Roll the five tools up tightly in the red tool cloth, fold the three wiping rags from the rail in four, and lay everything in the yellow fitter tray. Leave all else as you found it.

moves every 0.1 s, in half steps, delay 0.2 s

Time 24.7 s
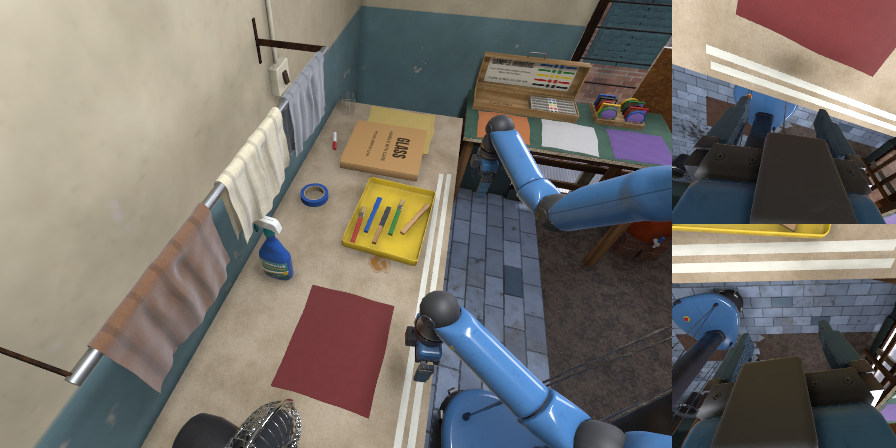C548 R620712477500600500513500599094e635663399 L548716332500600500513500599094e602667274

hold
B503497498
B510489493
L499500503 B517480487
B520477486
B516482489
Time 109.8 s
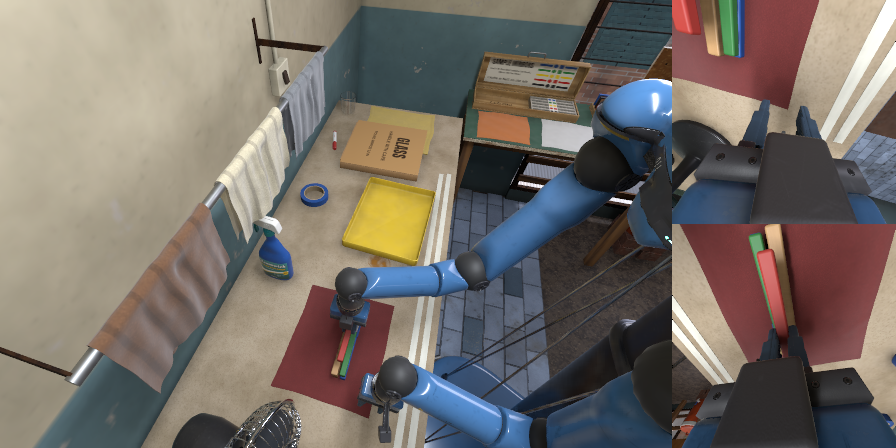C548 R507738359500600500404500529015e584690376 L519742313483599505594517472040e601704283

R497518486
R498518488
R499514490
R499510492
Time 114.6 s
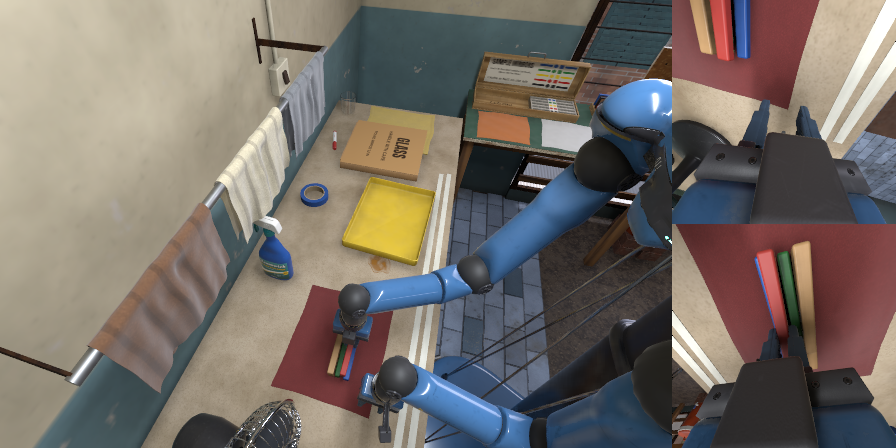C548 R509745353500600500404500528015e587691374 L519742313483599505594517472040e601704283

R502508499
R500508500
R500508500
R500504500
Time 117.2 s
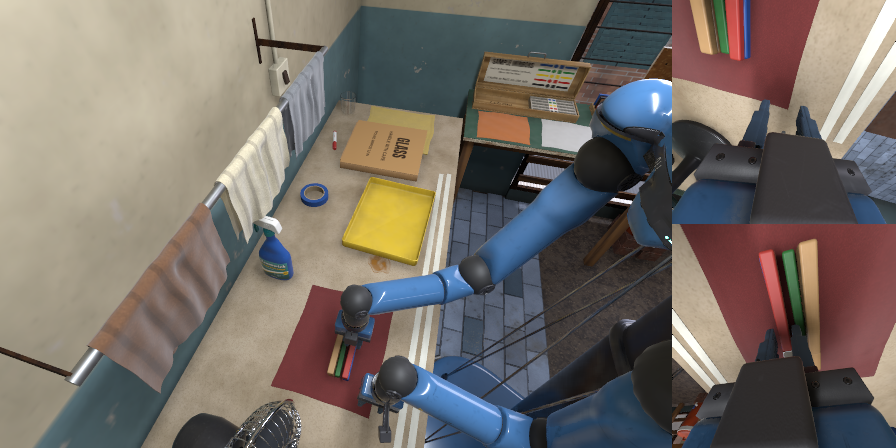C548 R510744353500600500404500528023e587692374 L519742313483599505594517472040e601704283

R492498503500500500528
R488500502
R486500503500498500540
R484500503500498500529
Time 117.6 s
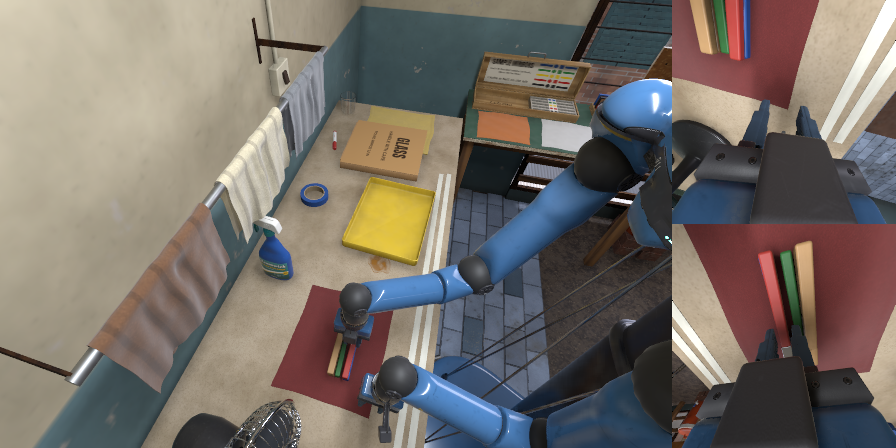C548 R509743354500600500404500528028e586691374 L519742313483599505594517472040e601704283

R484500503500500500528
R488498502
R492498503
hold
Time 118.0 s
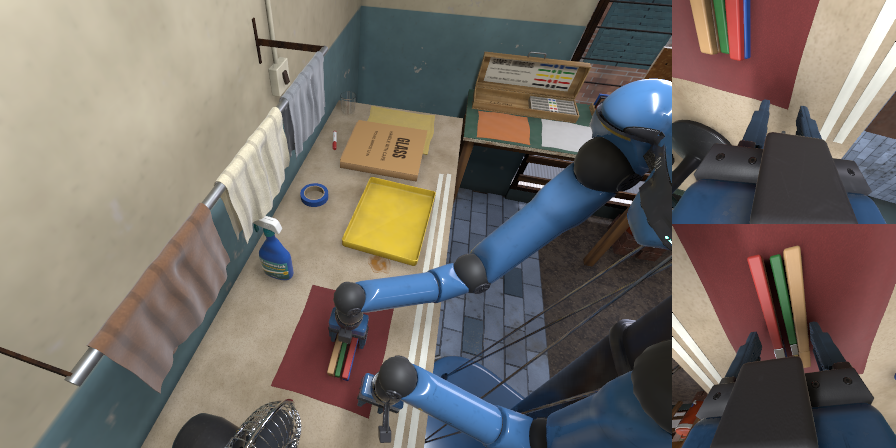C548 R505743354500600500404500527077e583689373 L519742313483599505594517472040e601704283

R500500500
hold
hold
R500504500
R500510500
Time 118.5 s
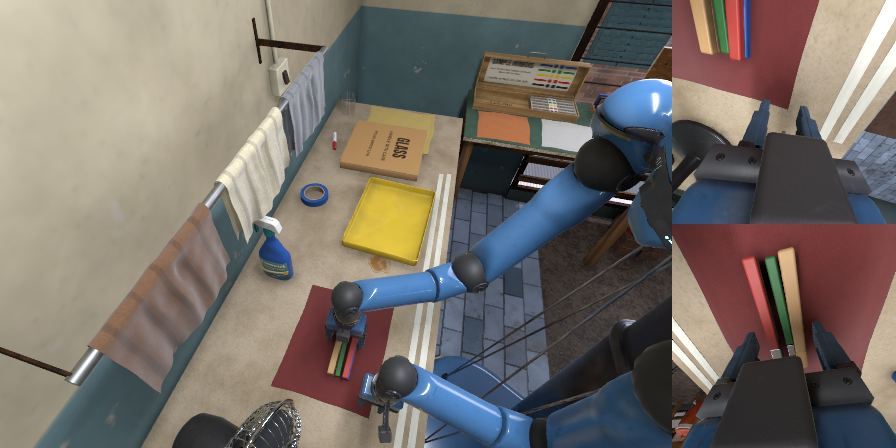C548 R505743354500600500404500527077e582688373 L519742313483599505594517472040e601704283

R498518501
R498522501500502500500
R498524501
R498524501498502501500
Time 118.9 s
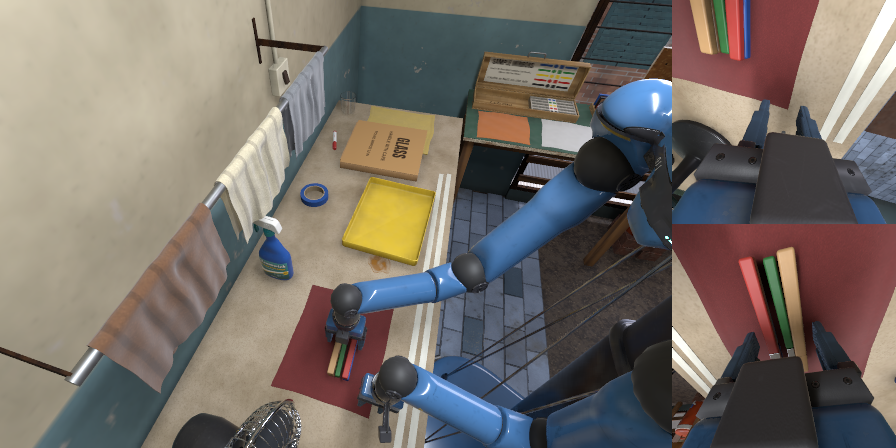C548 R504747354500600501404500528077e582688373 L519742313483599505594517472040e601704283

R498520501
R498514501
hold
hold
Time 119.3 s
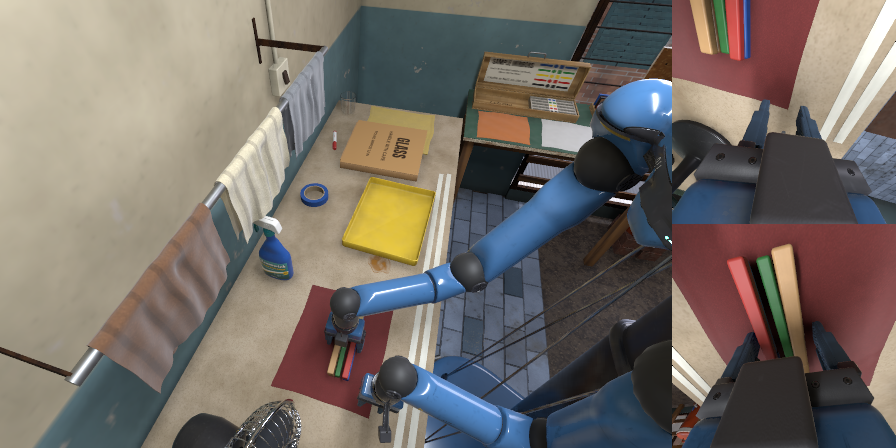C548 R504751354500600500404500529077e581688374 L519742313483599505594517472040e601704283

hold
R502500499500500500493
hold
hold
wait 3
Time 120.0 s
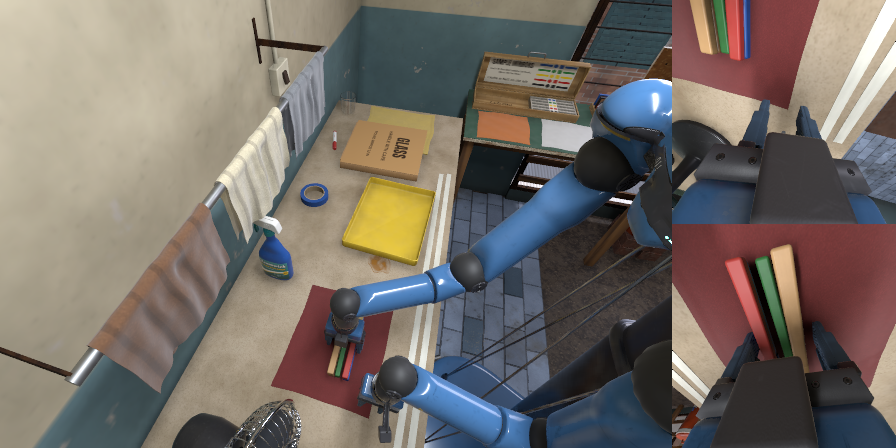C548 R504751354500600500404500528072e581688374 L519742313483599505594517472040e601704283

R500498500500500500493
hold
hold
R500500500
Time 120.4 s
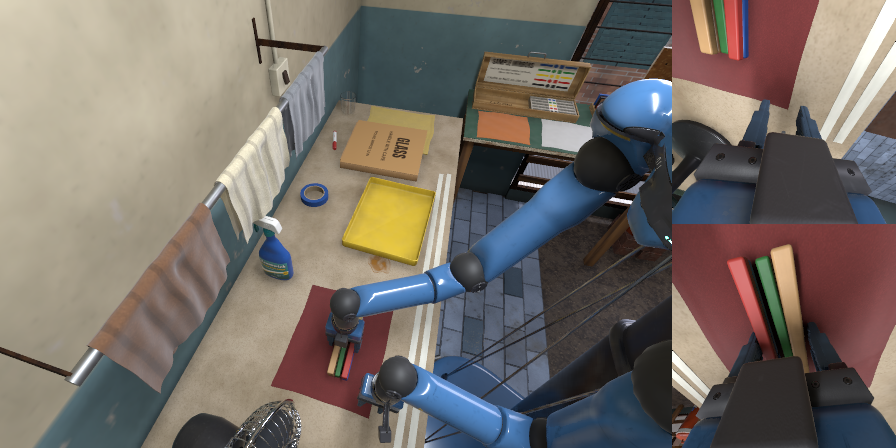C548 R504751354500600500404500528063e581688374 L519742313483599505594517472040e601704283

R500500500500500500497
hold
R500500500500500500496
hold
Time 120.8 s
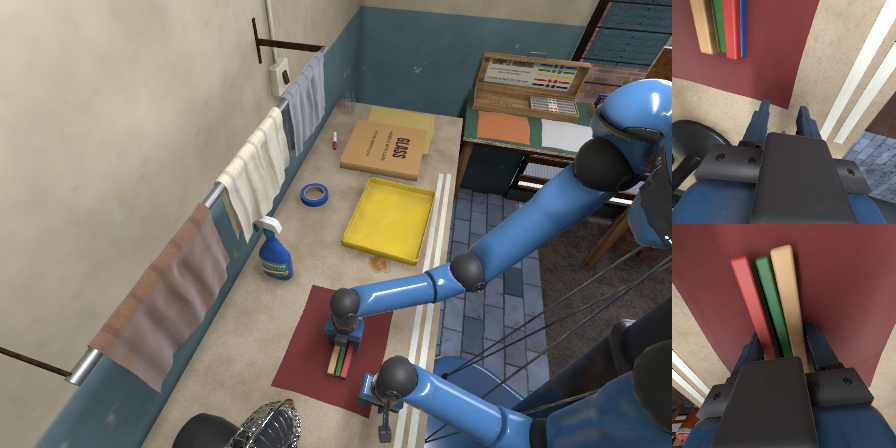C548 R504751354500600500404500528060e581688374 L519742313483599505594517472040e601704283

R500500500500500500496
hold
R500498500500500500497
hold
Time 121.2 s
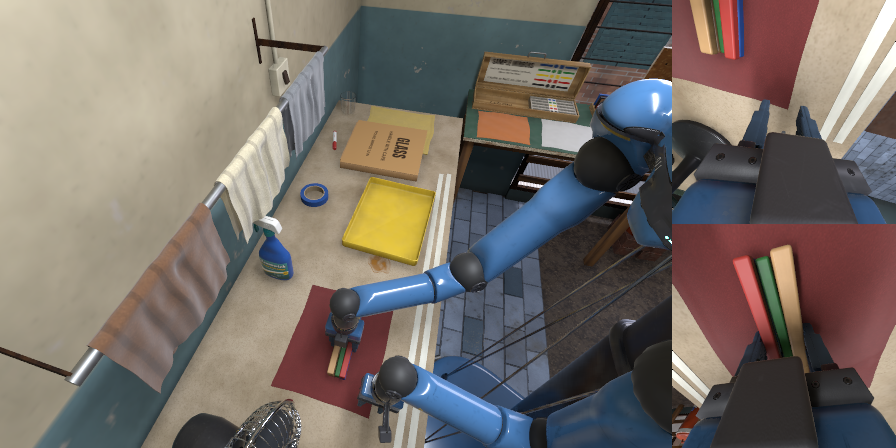C548 R504752354500600500404500528052e581688373 L519742313483599505594517472040e601704283

R500500500500500500496
R502500499
hold
R500500500
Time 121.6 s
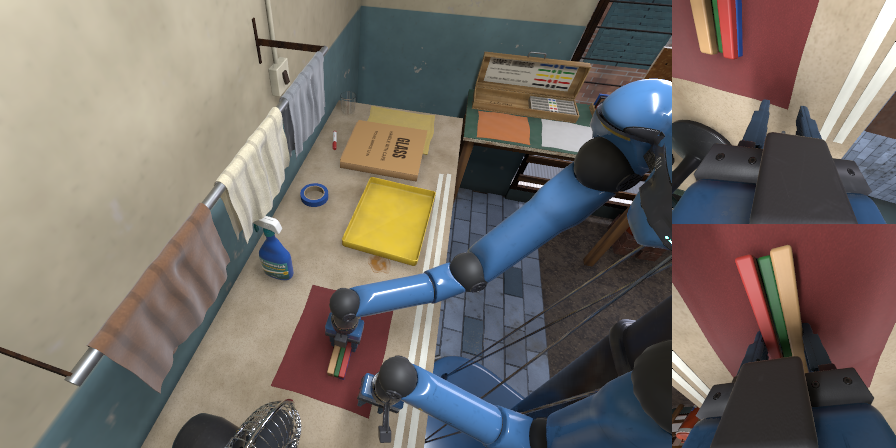C548 R504751354500600500404500528049e581688374 L519742313483599505594517472040e601704283

R500500500500500500507
hold
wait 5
R500500500500500500513
hold
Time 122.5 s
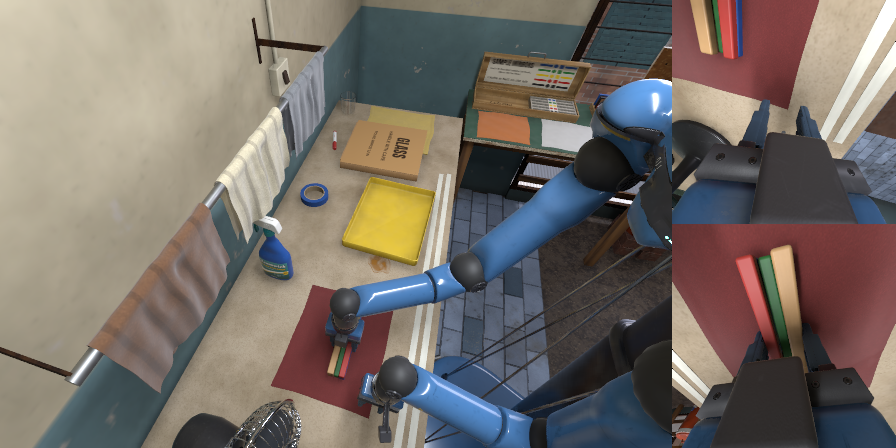C548 R504751354500600500404500528049e581688373 L519742313483599505594517472040e601704283

hold
hold
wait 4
R500492500
R502486499
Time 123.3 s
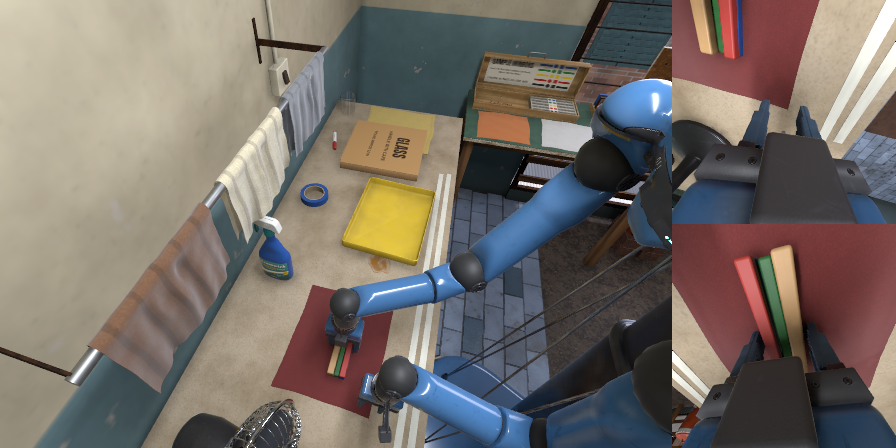C548 R504751354500600500404500528062e581688373 L519742313483599505594517472040e601704283

R503478501
R503470501
R503468501
R503470501
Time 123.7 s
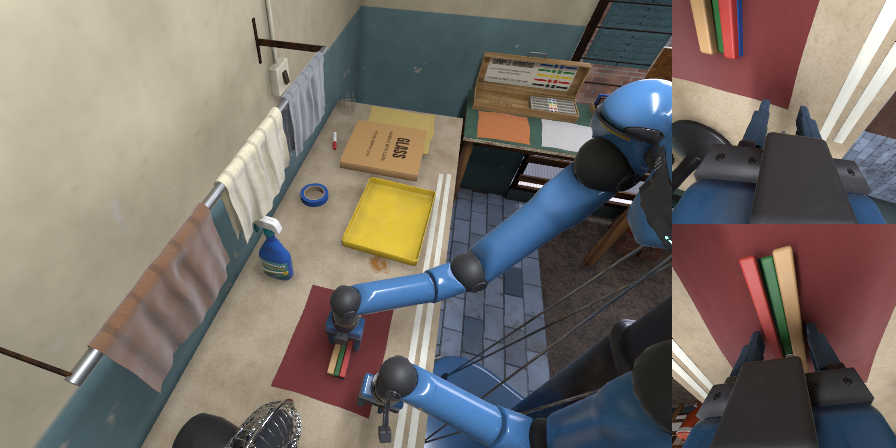C548 R504747355500600500404500528062e582688374 L519742313483599505594517472040e601704283

R503476501
R505484502500500500493 L500500500500500500497
R513492508
R520496514500500500486 L501500504499500498500
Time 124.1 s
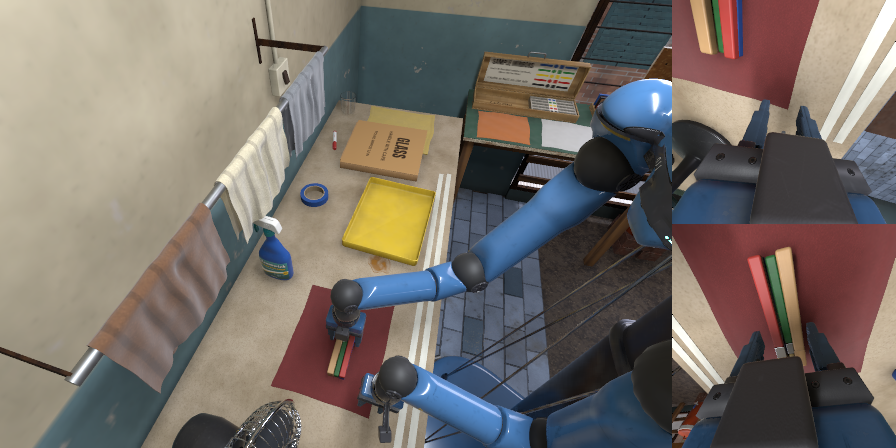C548 R505741355500600500404500528062e582689374 L519742313483599505594517472040e601704283

R533500520 L500500506499500496495
R546502529500500500479 L501502508498500494495
R554500534 L501504510497500492500
R557500537502502499493 L500504513497500492500
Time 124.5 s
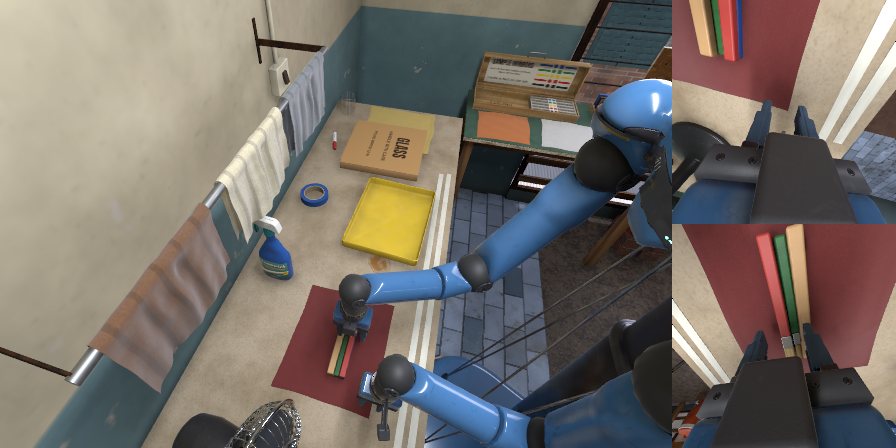C548 R512741359500600500404500528041e590693377 L519742314486599504595514471032e599704284

R557502535 L500504513497500492500
R556504533500500500493 L500506511499502492495
R548502530 L500506511499502492500
R538504525 L500506511498500494500
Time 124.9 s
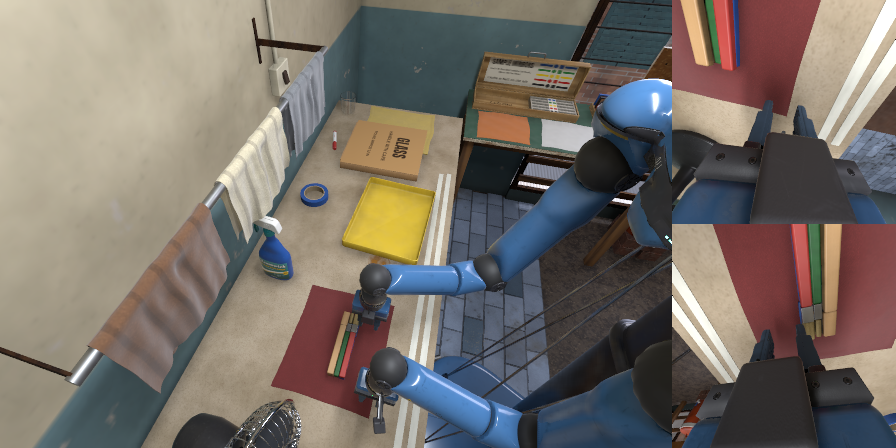C548 R525741367499600500404499529027e602699381 L519744316492600502595508471027e595704285

R531510521 L500508511498500494500
R525516517 L500512511498500494500
R520522514 L500516511498500494500
R519528512 L500518511499500496500
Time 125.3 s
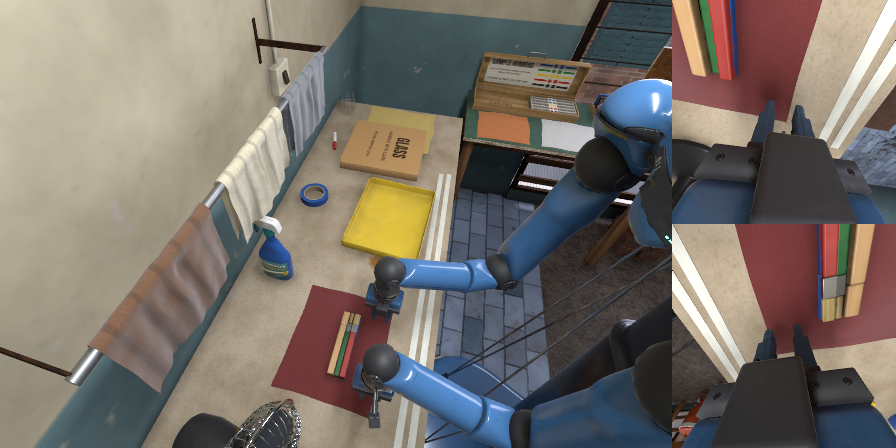C548 R532743372499600500404499529027e610701383 L519746319497600501595503470027e592703287

R513524508 L501514508499500496500
R508518506 L499508504
R505508502 L499504503
hold
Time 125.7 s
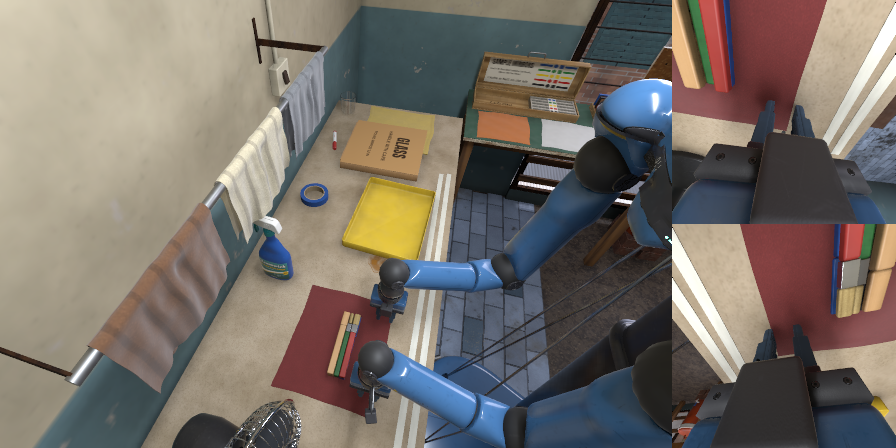C548 R535749374500600500404500529027e613702384 L519749321500600500596500470027e590703288

hold
R500500500
hold
R500502500 L500502500
R498506501 L500506500
R498512501 L498512501
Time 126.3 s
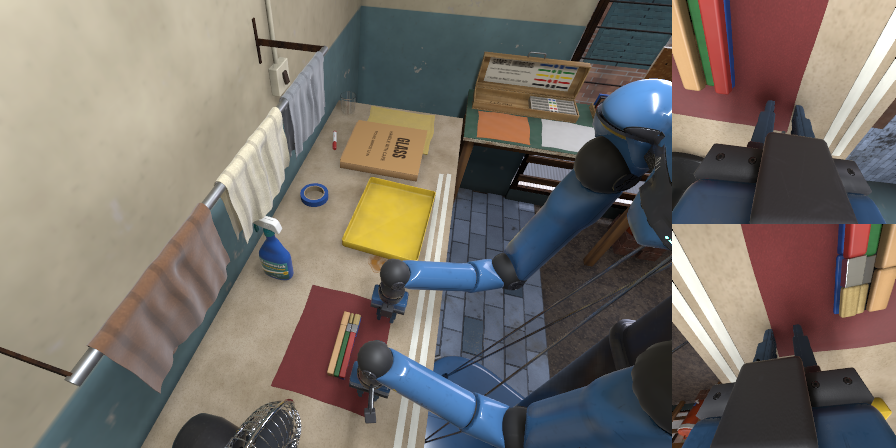C548 R535749374500600500404500529027e614702384 L518749321500600500596500470027e590703288

R500514500502502499500 L498514501502498499500
R500512500 L498510501
R500508500499500498500 L499508498
hold
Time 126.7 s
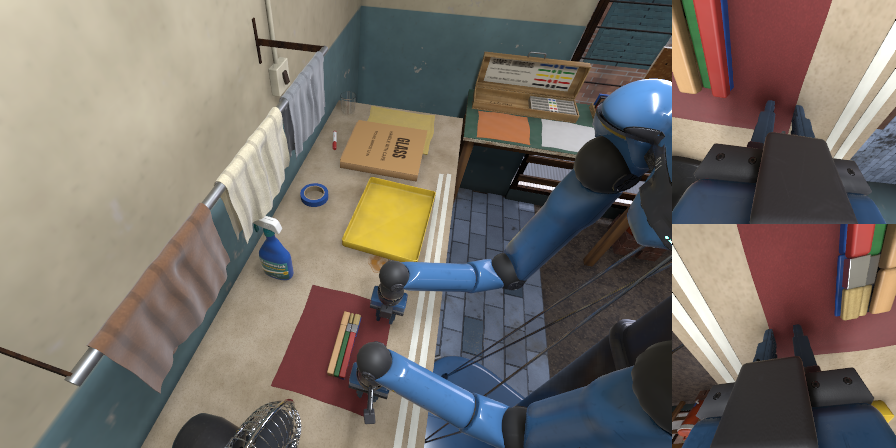C548 R535752374500600501405500530027e614702384 L518752321500600500596500471027e590703288

hold
hold
R500500500 L501500502
R500504500 L501502502
R500506500 L500504500
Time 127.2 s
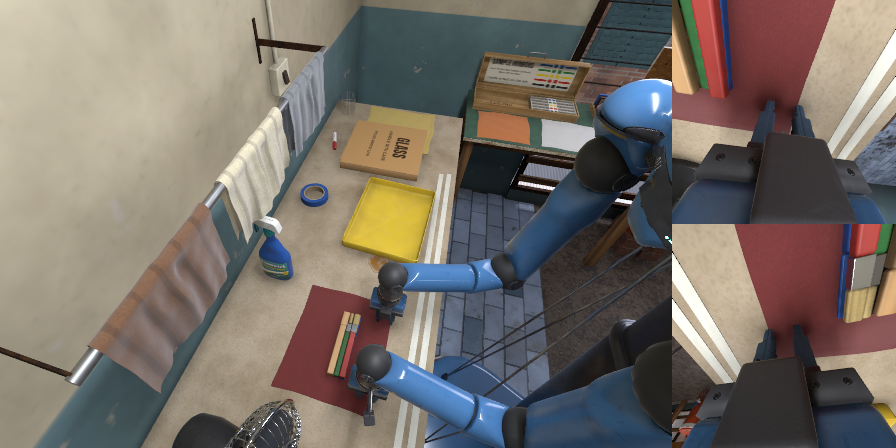C548 R535753374501600500404501530027e613702384 L518753321500600500596500471027e590703288

R500508500 L500506500
R500508500500500500495 L500506500499500498495
hold
L500506500500500500500
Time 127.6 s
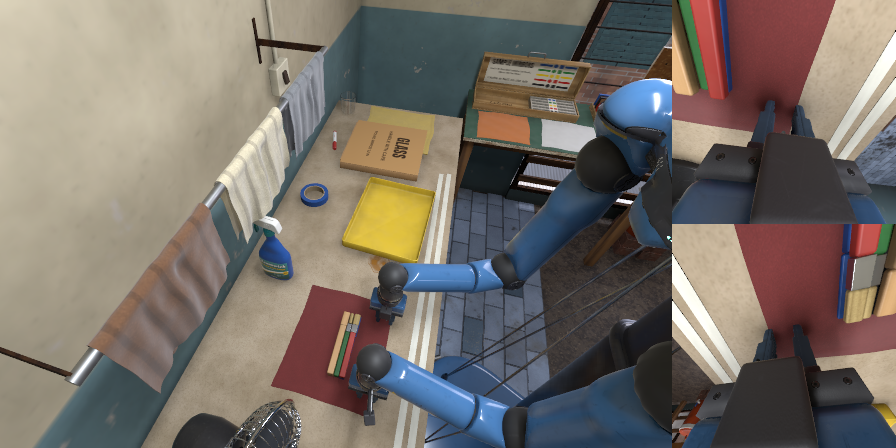C548 R535753374500600500404500530027e613702384 L518753321500600500596500471027e590703288

hold
hold
hold
R498506501500500500496 L498506501500500500496
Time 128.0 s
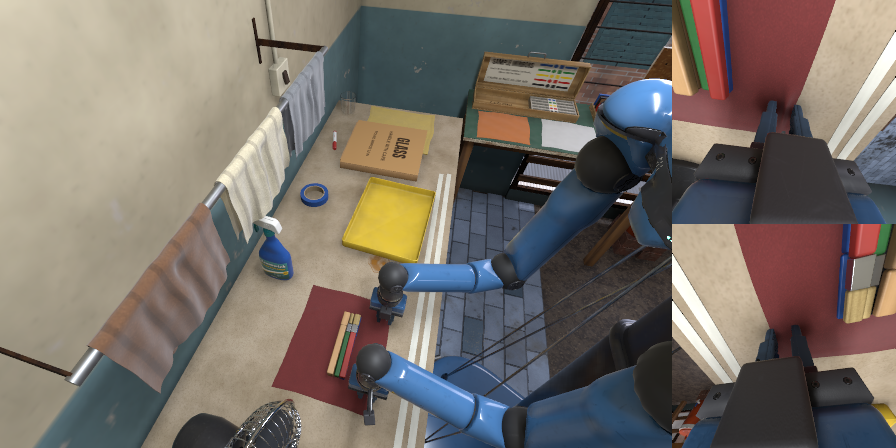C548 R535753374500600500404500530022e613702384 L518753321500600500596500471022e590703288

R496506501 L496504501
R494506502500500500495 L494506500500500500495
R494508502 L494506500
R494508502500500500496 L494506502500500500496
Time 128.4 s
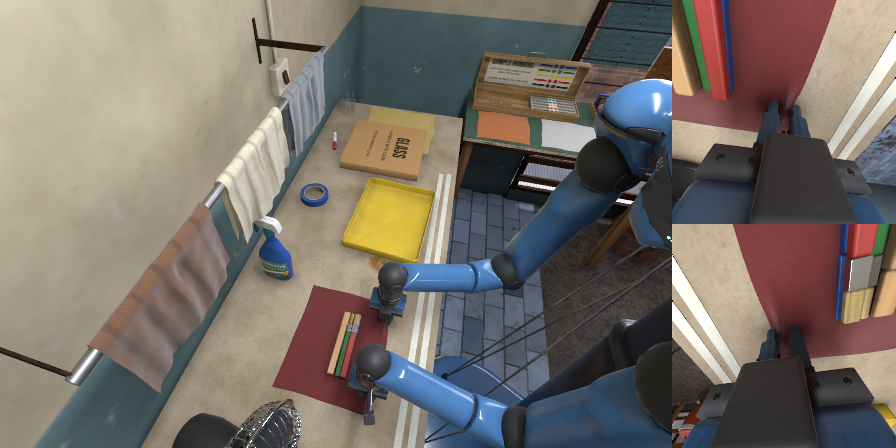C548 R534753374500600500404500530013e613702384 L518753321500600500596500471014e590703288

R494506502 L494506502
R495506504502500499497 L494506500500500500497
R495508504 L492506501
R494508502500500500495 L492506503500500500495
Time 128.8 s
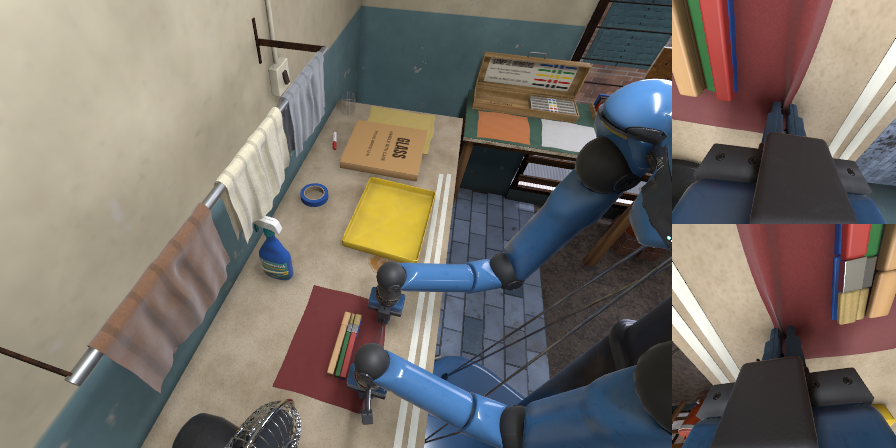C548 R533753375500600500404500530004e612702384 L517753321500600500596500471005e589703288

R494506502 L492504503
R494508502 L494506502
R494508502 L492506501
hold
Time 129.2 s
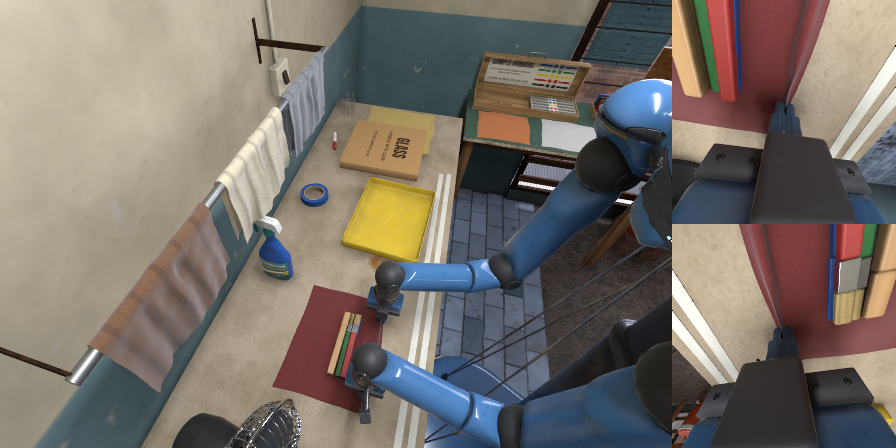C548 R532753375500600500404500530002e611702384 L516753322500600500596500471002e588703289

R496508501
L498504501
hold
L498506501
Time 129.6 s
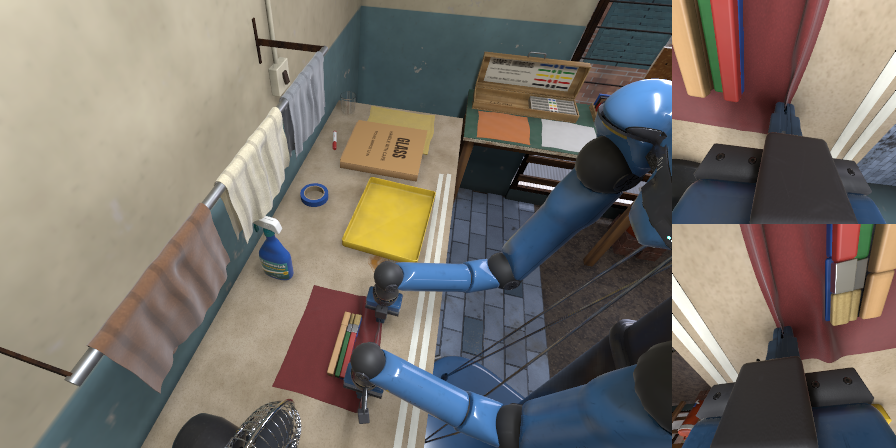C548 R532753375500600500404500530002e610702384 L515753322500600500596500471002e587703289

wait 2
R499502503 L498500501
R499498503 L496496501
R496488501 L496488501
R496480501 L496478501
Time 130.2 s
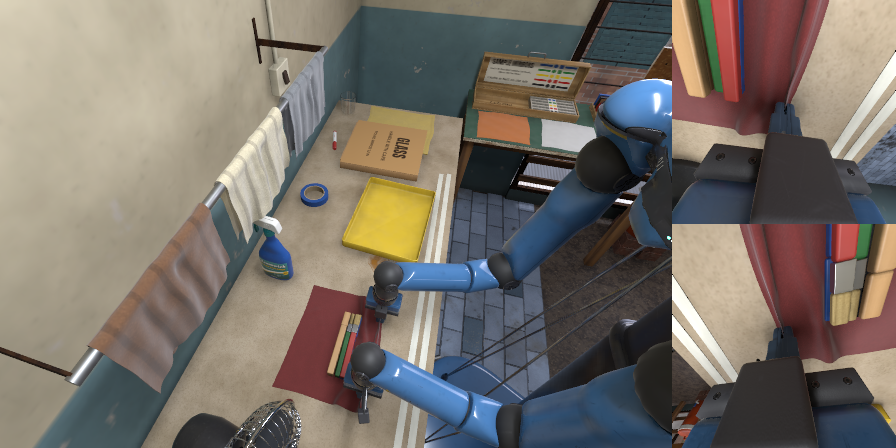C548 R532753375500600500404500530002e610702384 L515753322500600500596500471002e587703289

R496476501 L498476501
R496478501 L496478501499502498500
R492480503 L494480500
R491482503 L490482501500500500500
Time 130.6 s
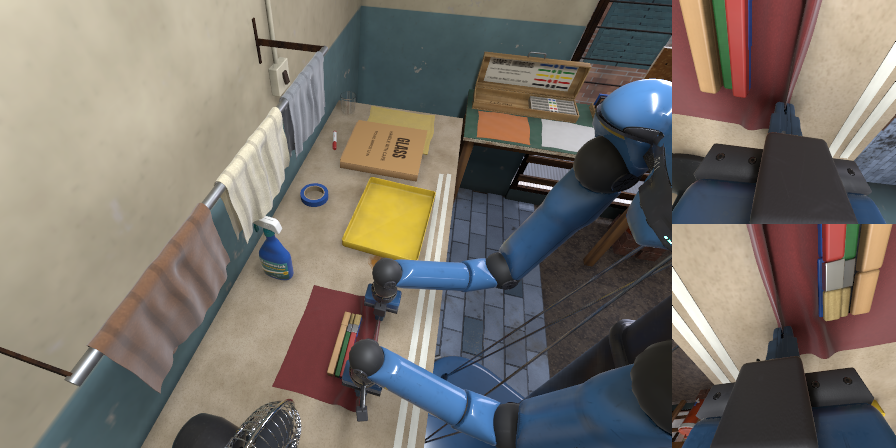C548 R531748376500600500404500530002e609701383 L514748322500600500596500471002e586702290

R489484504 L489482504
R489484504 L489482504
R489484504 L487486505
R487486505500498500500 L485488505
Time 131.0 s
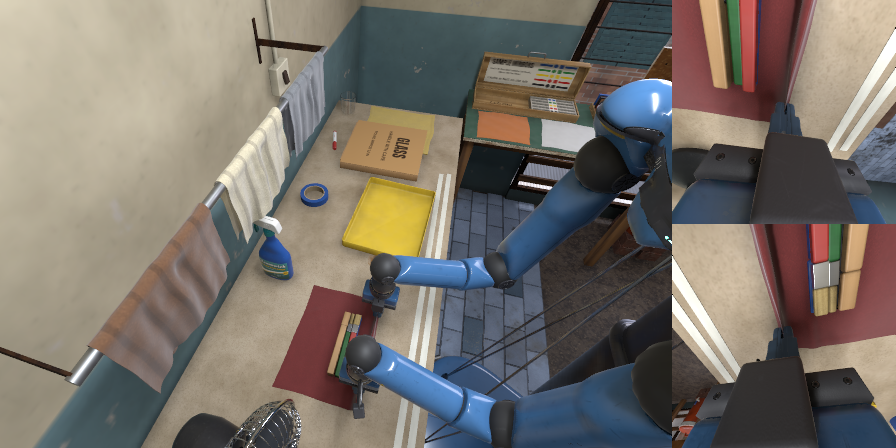C548 R528745376500600500404500530002e606700383 L512744323500600500596500471002e583701291

R483490506 L485488505
R481490507499500498500 L482490504499500498500
R481490507499500496500 L480492505499500496500
R480492505498500494500 L481492507499500496500
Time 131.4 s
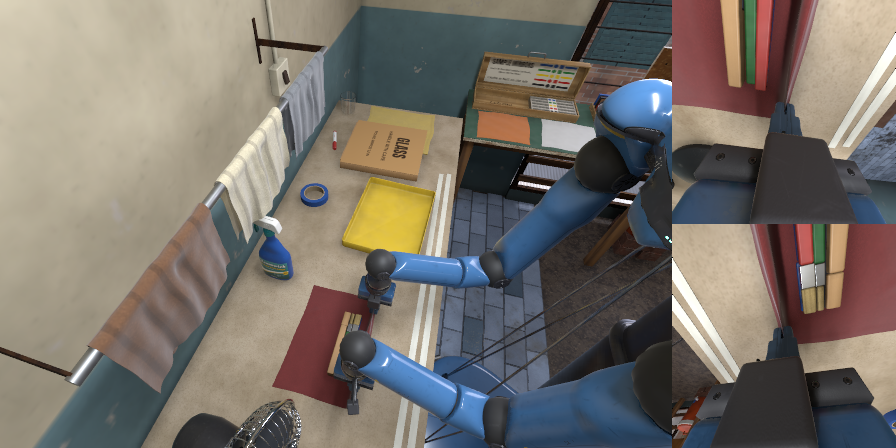C548 R525742378501600500404500529002e602699384 L509741324501600500596499471002e579700293

R480494505498500494500 L481494507498500494500
R481496507498500494500 L480496505498500494500
R481498507498500494500 L480498505498500494500
R481500507498500494500 L481500507498500494500
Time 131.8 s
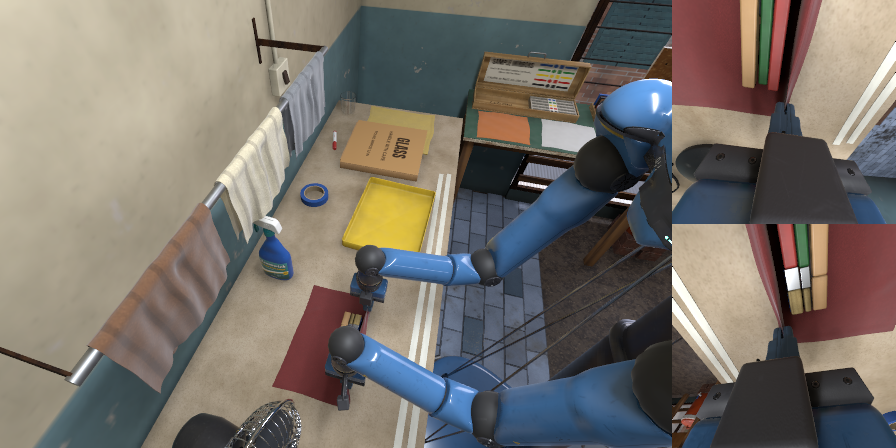C548 R521740379505600499404505529002e595697384 L504740325505600499595495471002e573698295

R483502506497500492500 L481502507497500492500
R482502504497500492500 L482502504497500492500
R482502504499500492500 L482502504497500491500
R485502505499500490500 L485502505497500491500
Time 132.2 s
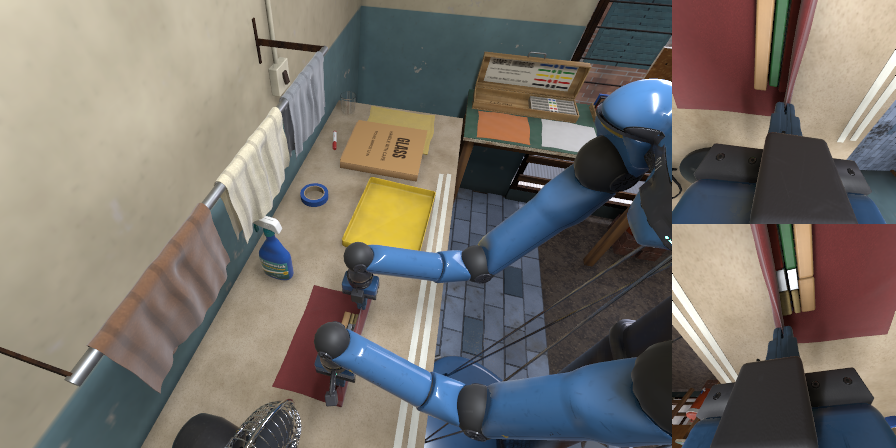C548 R516740380510599497405511529002e589693385 L500740326510599497595489471002e566695298

R487504505495500487500 L487504505496500489500
R489506504495500485500 L489506504495500485500
R489508504494500483500 L489506504496500482500
R489508504494500483500 L489508504496500482500
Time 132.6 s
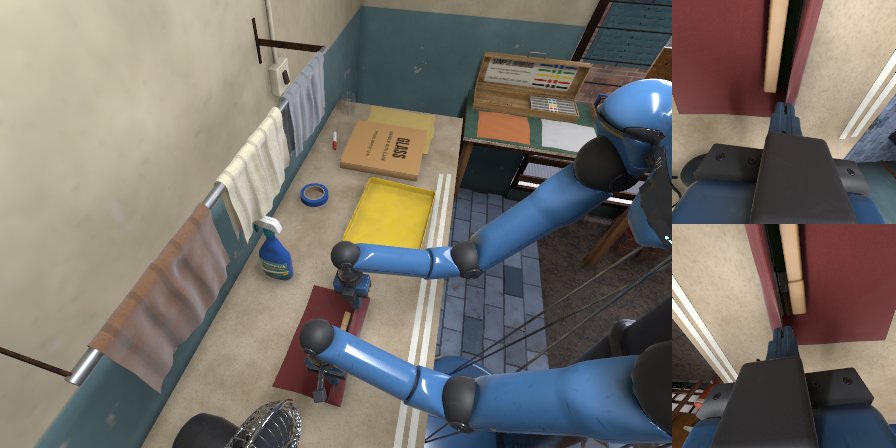C548 R513741381519598494406520528002e581688385 L497741327519598494594480471002e558690301

R491506503495500487500 L490508501495500487500
R494504502497500491500 L494504502497500491500
L498500501
hold
